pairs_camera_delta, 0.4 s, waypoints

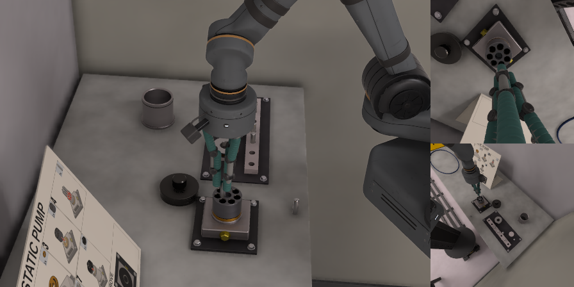R 16 71 1361, -3 78 62, 100 6 -2, 10. Camera 1880, 3 -79 -62

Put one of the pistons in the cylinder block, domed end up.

position x=-1 y=+11 z=+9 rotation rx=-0.7 ry=+0.1 rz=-0.3 grip=-4
